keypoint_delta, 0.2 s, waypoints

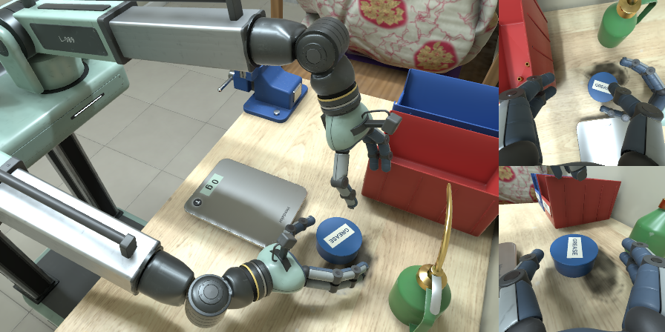R 112 580 326, 84 25 48, 52 -11 -85, 117, tips 0 -67 145, 12 66 147, -12 66 147. L 169 482 393, 35 90 -26, -64 3 -77, 80, tips 0 49 146, 12 -48 147, -12 -48 147. Camera 624, -5 74 67, 100 6 0

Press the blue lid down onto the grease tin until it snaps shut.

R472458484494524496498524488t500500500i500500500m500500500 L517484522495498493501502500t500500500i500500500m500500500
